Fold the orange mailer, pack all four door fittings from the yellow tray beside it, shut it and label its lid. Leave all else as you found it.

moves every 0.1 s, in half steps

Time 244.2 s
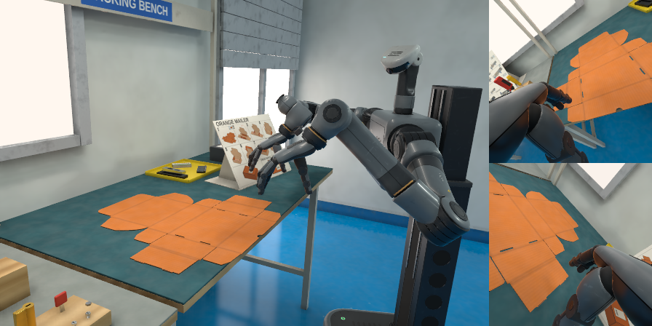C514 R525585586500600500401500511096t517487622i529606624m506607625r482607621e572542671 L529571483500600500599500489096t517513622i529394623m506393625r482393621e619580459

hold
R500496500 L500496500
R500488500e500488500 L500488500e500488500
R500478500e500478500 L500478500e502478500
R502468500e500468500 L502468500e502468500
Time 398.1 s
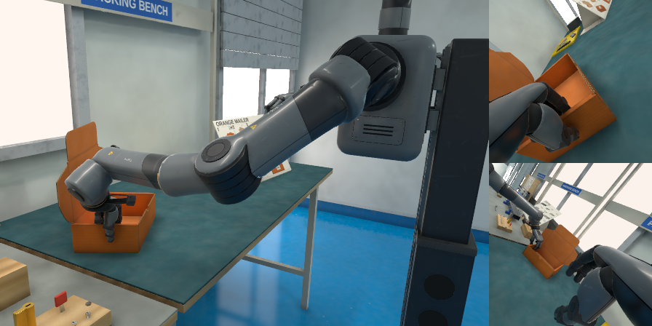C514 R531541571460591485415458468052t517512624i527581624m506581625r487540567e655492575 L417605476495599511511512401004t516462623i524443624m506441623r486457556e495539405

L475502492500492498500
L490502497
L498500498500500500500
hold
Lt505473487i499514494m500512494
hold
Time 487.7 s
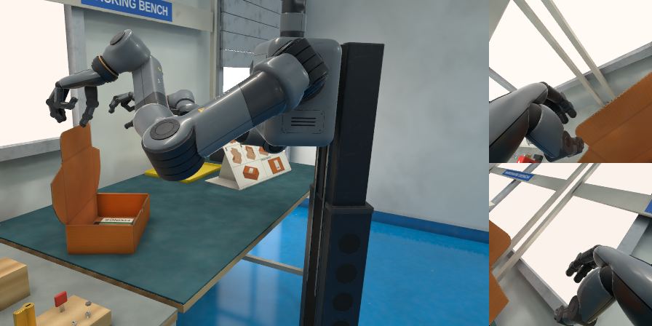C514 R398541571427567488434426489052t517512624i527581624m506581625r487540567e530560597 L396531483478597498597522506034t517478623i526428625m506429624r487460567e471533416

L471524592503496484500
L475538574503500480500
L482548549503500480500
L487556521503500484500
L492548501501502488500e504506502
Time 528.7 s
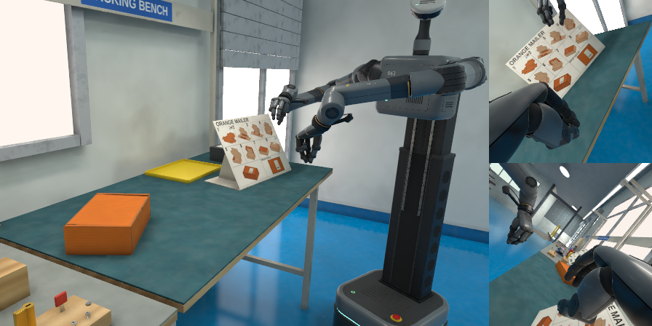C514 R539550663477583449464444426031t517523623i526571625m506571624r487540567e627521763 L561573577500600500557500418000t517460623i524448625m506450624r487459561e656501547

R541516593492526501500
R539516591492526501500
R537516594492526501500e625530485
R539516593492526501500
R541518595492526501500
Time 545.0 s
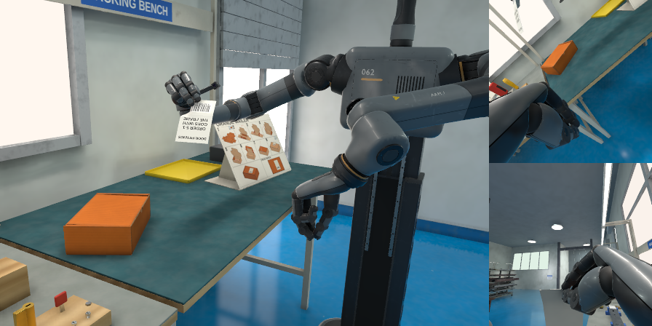C514 R468517480539539417457428446000t517540622i524551624m506551623r486543556e509530601 L532573421500600500585500447000t517460623i524448625m506450624r487459561e632501432

R498502498m500498500 B558495423
L498502500 B560495419
B562494420
B563494419
B563494419
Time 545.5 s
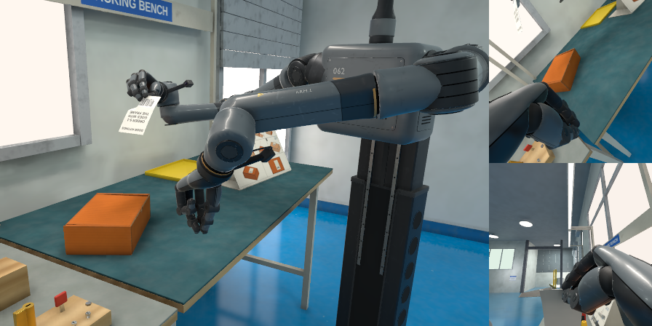C514 R433517503513539409443428461000t517540622i524551624m506551624r486543556e509530606 L476573427500600500565500424000t517460623i524448625m506450624r487459561e574501407

B562494421
B561494424
B559495428
B556495432
B553496435
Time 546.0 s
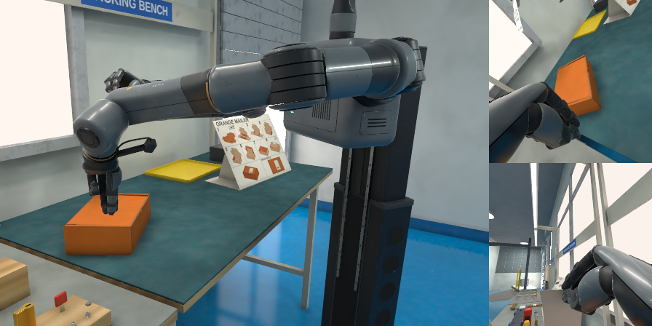C514 R406517534485539409434428480000t517540622i524551624m506551624r486543556e510530610 L426574449501600500540500408000t517460623i524448625m506450624r487459561e514501401

B549496440
B543497447
R502498500 B538497453
Rt502509497i500494498m500497498 B532497461
B526498469
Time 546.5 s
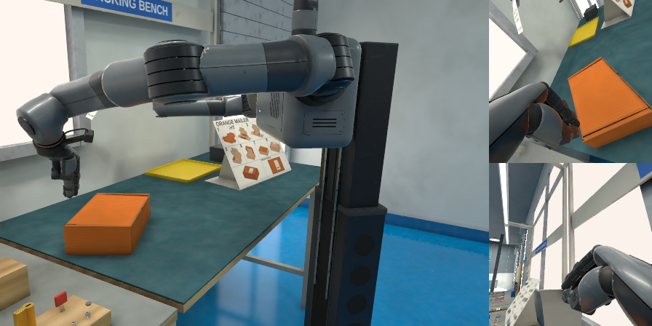C514 R394517560467539414431428494000t517540622i524551624m506551624r486543556e511530613 L395574473501600500520500402000t517460623i524448625m506450624r487459561e471501408

R504498500 L504496498 B520498479
B513499488
R504496494 L504498496 B506499496
hold
hold
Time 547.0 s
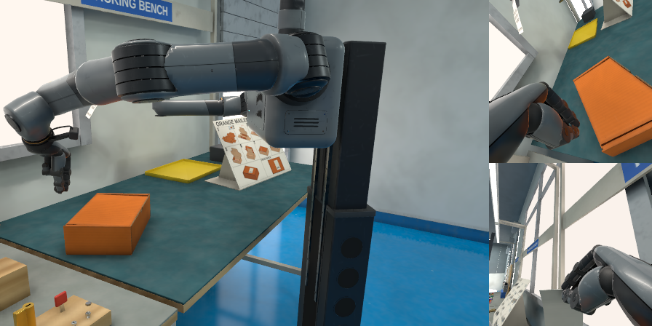C514 R390517565463539416431428497000t517540622i524551624m506550624r486543556e510530613 L388574478501600500515500401000t517460623i524448625m506450624r487459561e461501410

hold
hold
R498502502
hold
hold
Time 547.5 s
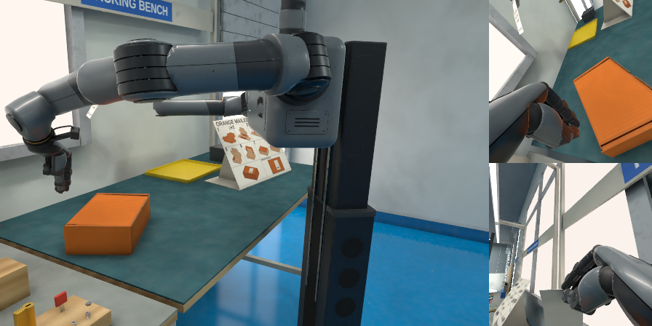C514 R391517565463539416431428497000t517540622i524551624m506550624r486543556e510530613 L388573478500600500515500401000t517460623i524448625m506450624r487459561e461501410

hold
hold
B500500500
Re502488506
Re503470514
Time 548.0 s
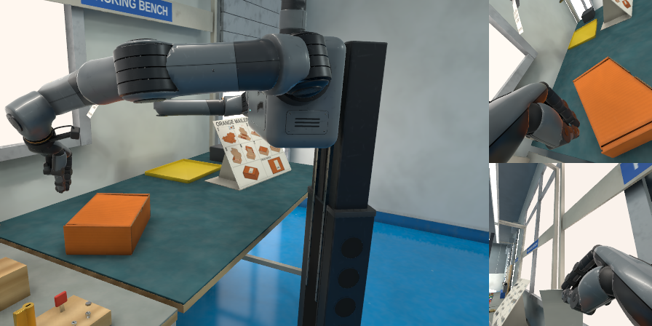C514 R391517565462539416431428498000t517540622i524551624m506550624r486543556e511529614 L388573478500600500515500401000t517460623i524448625m506450624r487459561e461501410

Re505458518
Re503458516
Re503458514
R500502500e501454514
Re501454512
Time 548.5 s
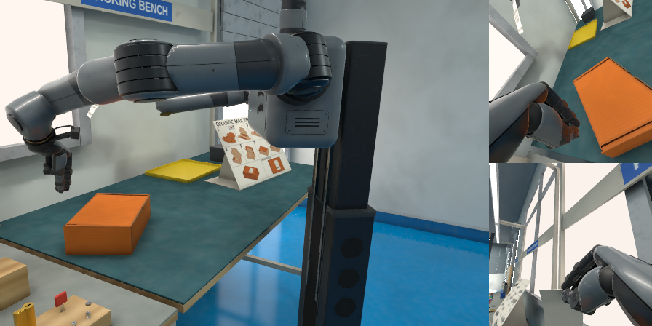C514 R391517565462539416431427497000t517540622i524551624m506550624r486543556e511518618 L388573478500600500515500401000t517460623i524448625m506450624r487459561e461501410

Re499456510
Re497456508
Re494454506
R500500500e492450505
Re490446505
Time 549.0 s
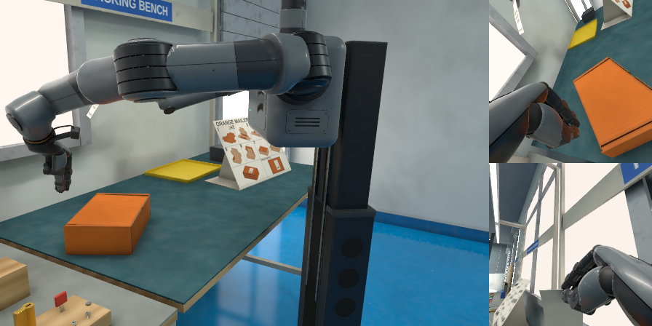C514 R391517565463539416431427497000t517540622i524551624m506550624r486543556e510505620 L388573478500600500515500401000t517460623i524448625m506450624r487459561e461500410

R502500500e492446501
Re490446499
R500498500e484442495
Re485444493
Re485450491
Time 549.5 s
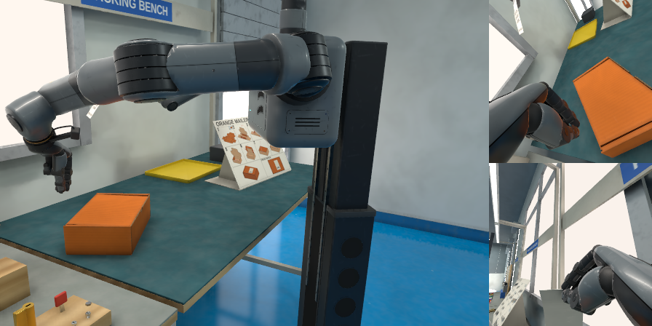C514 R391517565462539416431427497000t517540622i524551624m506550624r486543556e507490620 L388573478500600500515500401000t517460623i524448625m506450624r487459561e461501410

Re483454489
R503510490500504498500e496474494
R517536463500512496500
R528558440502518496500
R533568429502518496500e517540509
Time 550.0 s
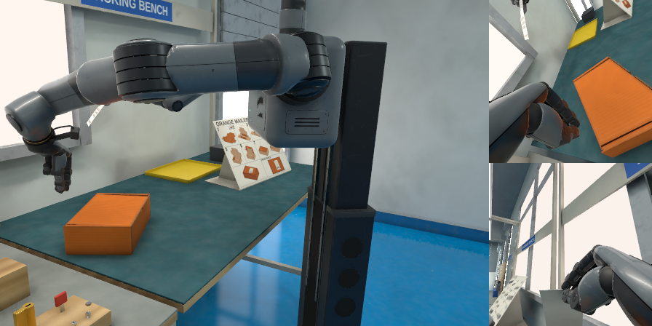C514 R394524558457539419430429503000t517540622i524551624m506550624r486543556e507487619 L388573478500600500515500401000t517460623i524448625m506450624r487459561e461501410

R535570427502518496500e506540506
R533570427502520494500e500544504
R531570426504520494500
R531570428504520494500
R533572429504520494500
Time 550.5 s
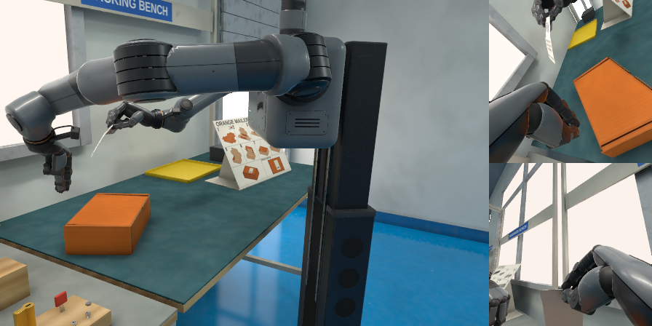C514 R401542540445542427428432515000t517540622i524551624m506550624r486543556e506502620 L388573478500600500515500401000t517460623i524448625m506450624r487459561e461501410

R533570429504520494500
R531570430504518496500
R529572430502518496500
R525568436502516496500
R519558453502510496500
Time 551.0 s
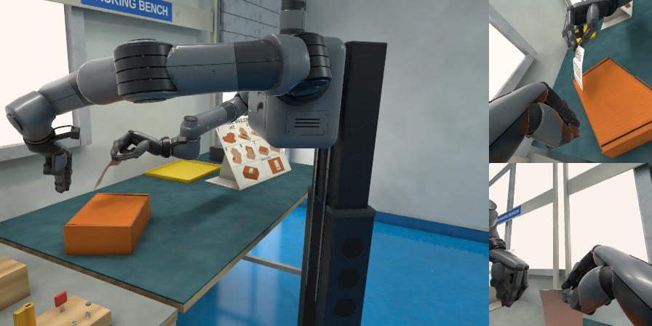C514 R410564519434546440429435529000t517540622i524551624m506550623r486543556e505531613 L388573478500600500515500401000t517460623i524448625m506450624r487459561e461501410

R512550471
R505548484
R505546490500500500500
R514542495
R522538498m500498499
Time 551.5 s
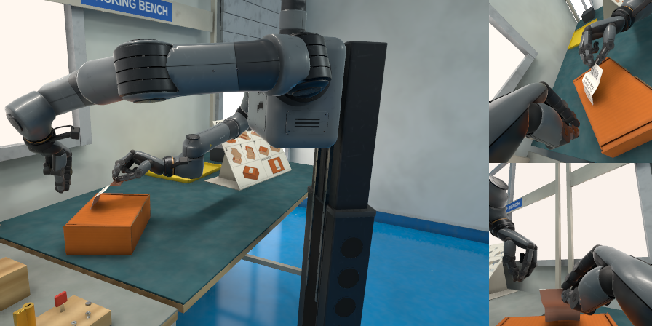C514 R412576514433546442429436530000t517539622i524551624m506551624r486543556e507542607 L388573478500600500515500401000t517460623i524448625m506450624r487459561e461501410

R524534500
R524534502
R524536502t502510497
R520530501m500497499
R510518499
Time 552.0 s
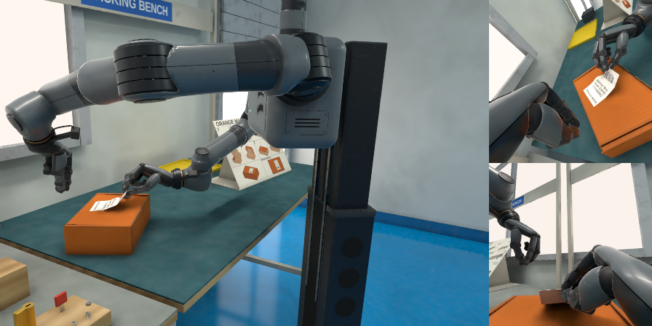C514 R419586515433546442429436530000t517540622i524551624m506551624r486543556e512545605 L388573478500600500515500401000t517460623i524448625m506450624r487459561e461501410

Ri499493498
R500500500
Rt502510497
hold
hold
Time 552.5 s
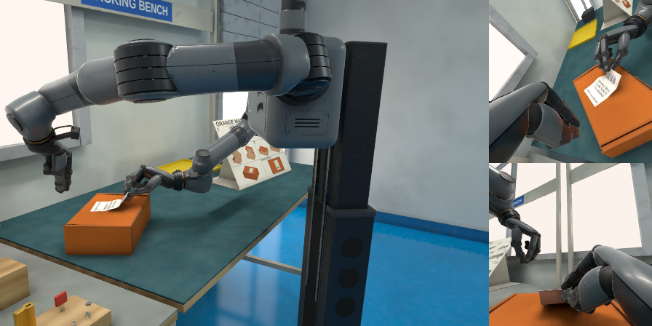C514 R419587515433546442429436530000t517540623i524551625m506550624r486543556e513545604 L388573478500600500515500401000t517460623i524448625m506450624r487459561e461501410

R500500500500502500500t502511496i499492497m500496499 L505506514500502500500
R500502502500506500500 L510514531500504500500
R500506504500508500500 L511518543500504500500
R500506504500506500500 L511518545500504500500
R500506504500506498500 L513520547500506500500
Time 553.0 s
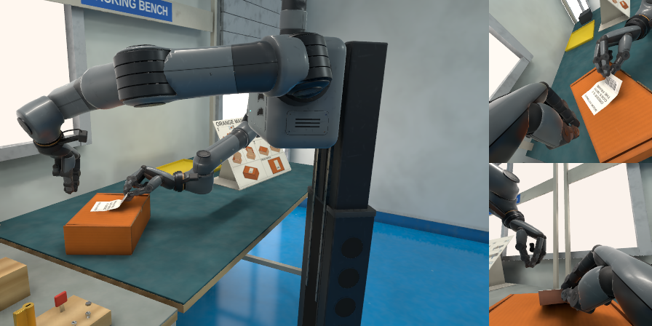C514 R419587515431546445431436533000t518540623i524551625m506550624r486543556e514547603 L391577486500600500512500401000t517460623i524448625m506450624r487459561e460503414

R498508504500508498500 L511520545500506502500
R498508504502506500500 L508514531e493502519
L503506514
hold
R500508502
